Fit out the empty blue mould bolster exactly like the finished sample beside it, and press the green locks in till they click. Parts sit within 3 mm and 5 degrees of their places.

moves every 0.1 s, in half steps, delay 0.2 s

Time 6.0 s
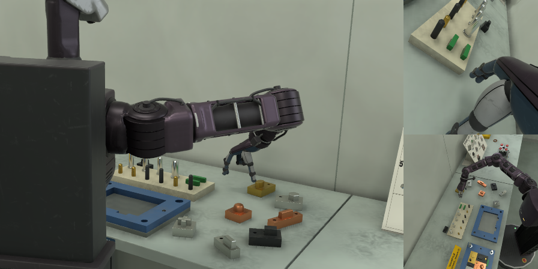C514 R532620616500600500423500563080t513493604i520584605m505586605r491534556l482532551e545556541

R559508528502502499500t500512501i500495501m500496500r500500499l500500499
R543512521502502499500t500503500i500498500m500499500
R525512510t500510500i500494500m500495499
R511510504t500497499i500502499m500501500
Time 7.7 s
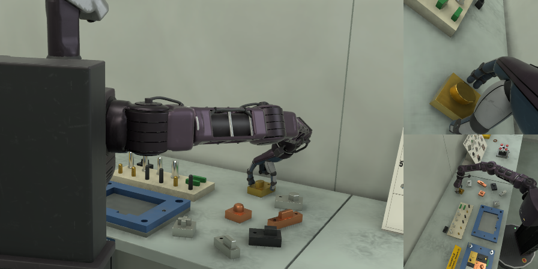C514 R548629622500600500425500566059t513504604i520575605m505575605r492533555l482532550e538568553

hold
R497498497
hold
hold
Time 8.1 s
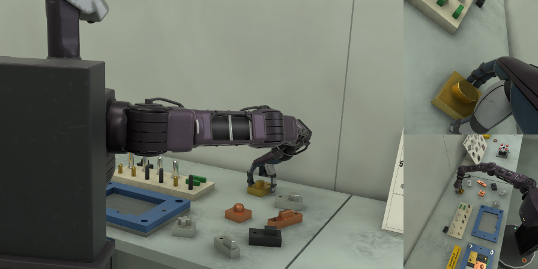C514 R549630622500600500425500566059t513504604i520575605m505575605r492533555l482532550e538570553

Rt500506500i500494500m500495500
R499500498
Rt500506500i500495500m500495500
Rt500505500i500495500m500495500
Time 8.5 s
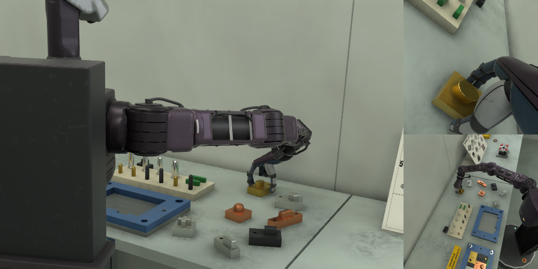C514 R549630622500600500425500566054t513506604i520572605m505573605r492533555l482532550e538570552

Rt500505500i500495500m500495500
Rt500505500i500498500m500498499
Rt501517498i499493499m500493498r500501498l500501499
Rt502528494i499487498m500488497r500500497l500500498
Rt502530493i499485498m500486497l501500498
Rt503530492i499483498m499484496r500500498l501500498
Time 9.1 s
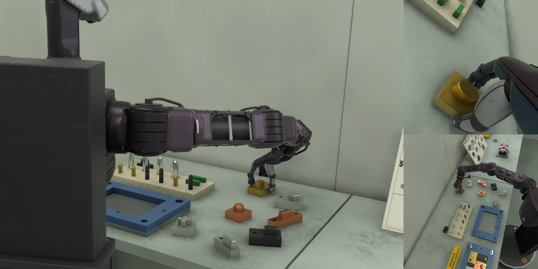C514 R549630622500600500425500566045t513511604i520569605m505569605r492534554l482533549e538570553

Rr500500498l501501498
Rr500500498l500500498
Rr500500498l500500498
R497492497
R495482497r500500498l500501498
R492460497500498500500
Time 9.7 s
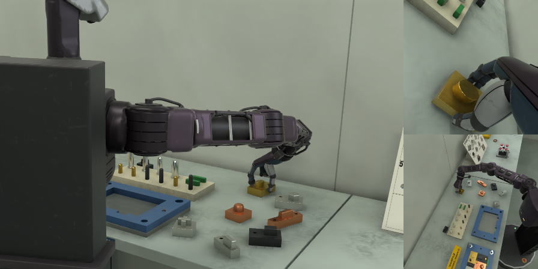C514 R549630622500600500425500566044t513512604i520568605m505568605r492533550l482533545e538570553

R485438492500494497500
R460424479496478493500t502531491r500501499l500501499
R431420464492460488500e515444471
R405432453490446482500e513448475
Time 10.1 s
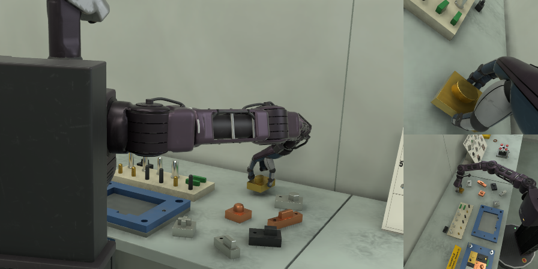C514 R548624622501600499423501564044t513512605i520568606m505568605r492533549l482534544e540566550

R390450445490438477500e508456479
R386466440492436475500r500501499e504468489
R386470437494434478500e499472498
R386474437497434484500e494468502
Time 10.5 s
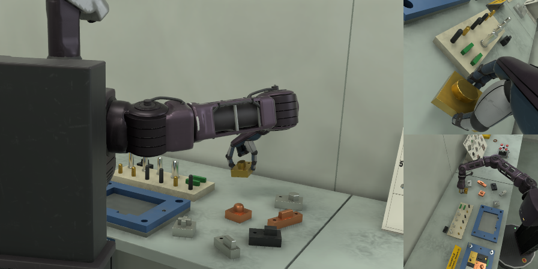C514 R531612613514599496407515533044t513512605i520568606m505568605r492534548l482535543e543556544

R388476436498432491500e491468508
R391480439498434501500e486472518
R391484439495434510500e481472524
R393486439490434516500e477482534
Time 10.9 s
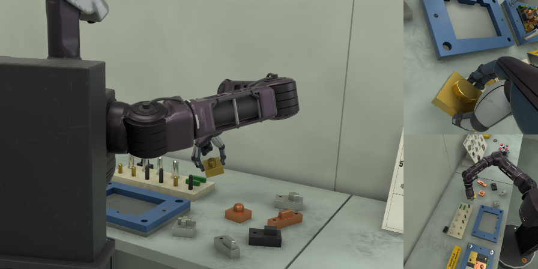C514 R508607600527596505405528486044t513512604i520568606m505568605r492535547l482535543e542549544

R393490439486432520500e472492543
R393498442483434523500e460486554
R396508445480436520500e450494565
R414530453483448515500e452516563
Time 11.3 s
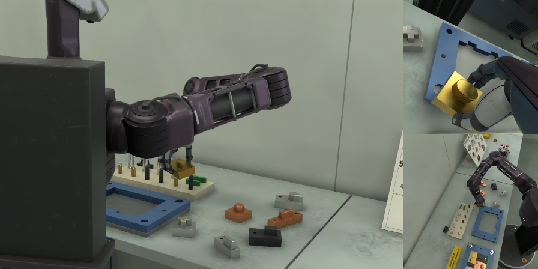C514 R486605588514598510420517442044t513512604i520568606m505568605r492535547l482535543e538545550

R436552466488462511500e458532555
R464554481492478507500e475534535
R486542491e485524519
R496526495
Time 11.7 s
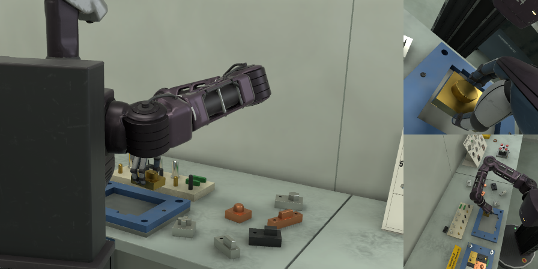C514 R468612578501600501447502415044t513512605i520568606m505568605r492535547l482535543e528547563

R497512497
hold
Rt501530492i498483497m501485497r499501500
hold
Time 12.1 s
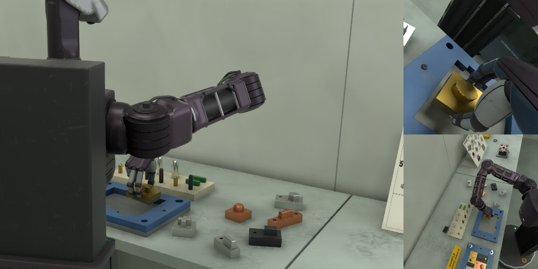C514 R466620577500600500450500413044t513512605i520568606m505568605r492535547l482535543e526551566

hold
R496496498500502497500
R496500498496502493500
R496502498496502493500
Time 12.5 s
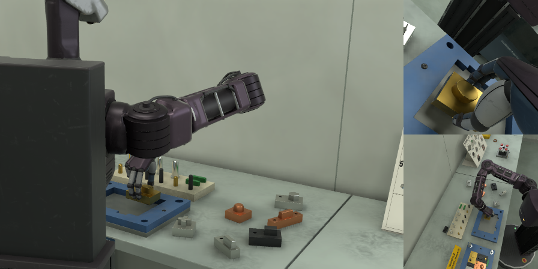C514 R466620577500600500450500413044t512512605i520568606m506569606r491536547l482535543e526551566

R496504498
R497504497
R497504497
R499502498
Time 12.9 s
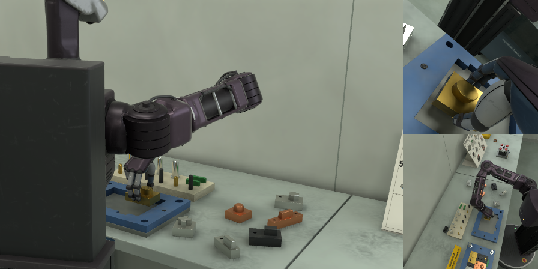C514 R466621577504600498449500414044t512512604i520568606m506569606r491536547l482535543e525552567

R499502498t504530492m499484496
R497502497
R497502497
R497502497
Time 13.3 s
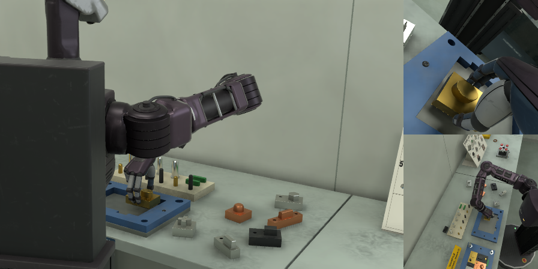C514 R466623577504600498449500414044t512512604i520568606m506569606r491536547l482535543e524553567

R500502497
R503504495
R505504496
R502506496
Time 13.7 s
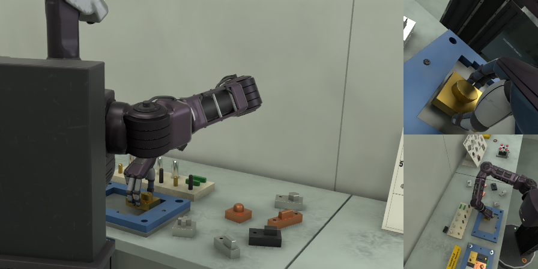C514 R466625577504600498449500414044t513512605i520568606m505568606r491536547l482535543e524554568

R500506497
R499504496
hold
R499500498
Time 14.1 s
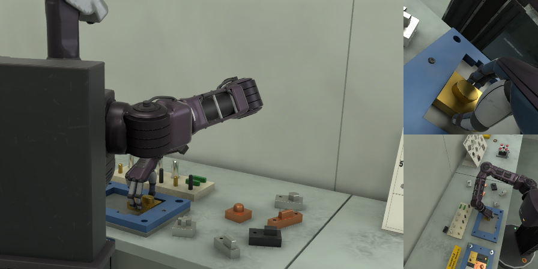C514 R467627576504600498449500414044t513512605i520568606m505568606r491536547l482535543e525555567

hold
hold
R499494498
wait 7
R497502497503500497500t501522495i499488498m500489497
R497502497505500496500t500507500i500497500m500497500
R497500497512500492500t500499500i500502500m500501500
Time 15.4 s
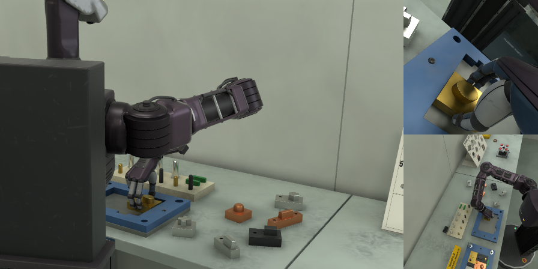C514 R467627576504600498449500414044t513512605i519568606m505568606r491536547l482535543e525555567

R499496498519500489500t500498500i500504500m500504500
R499494498522500489500t500495499i500506500m500506500
R499492498522500489500t500492500i500508500m500508500r500499504l500499501
R501494504t500495500i500505500m500505500r500499503l500498504
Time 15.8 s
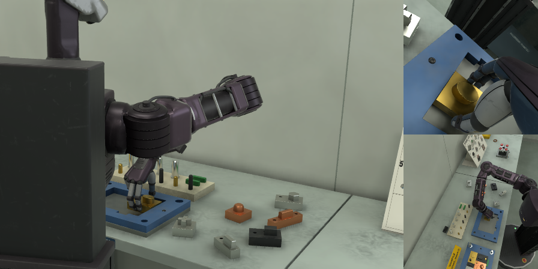C514 R467627576509599506449510414049t512509605i519570605m505570605r491536547l482535543e525553567

R505498509505500496500t500499500i500499500m500499500r500498506l500499503
R505500512
R505500512r500499504l501500501
R506500513i500497500m500496500l501500501
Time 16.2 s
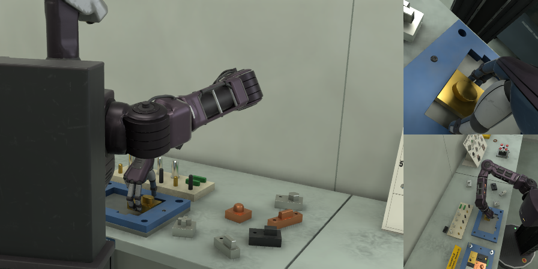C514 R468626577514598516450521416061t512503604i520577605m505577605r491534551l481533546e525550567

R508498512i501497500l500500501
R508498512l500500501
R505500512m500497499l500500501e502496499
R505500512i500497500l500500501e500496500
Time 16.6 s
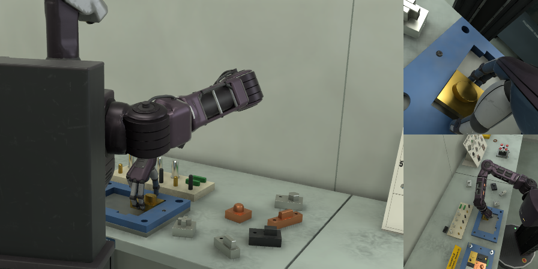C514 R469626580514598516450521416058t512504604i520575605m505575606r491533555l482533547e525550567

R504500507m500497499l500500501e502498499
Rl500500501e502500499
R499498498i499496500m500496500l501500501
hold
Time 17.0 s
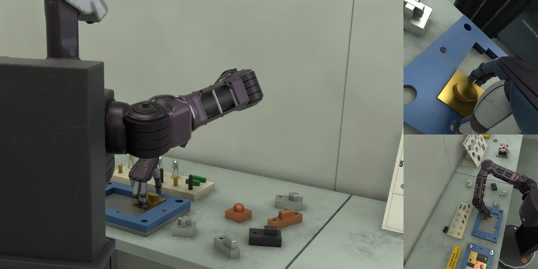C514 R471626582514598516450521416058t512504604i520575605m505575605r491533555l481533548e525550567

Rm501495500
Ri500496500l500500501
hold
R498498501
R498486501m500496500
R498470501498500501500
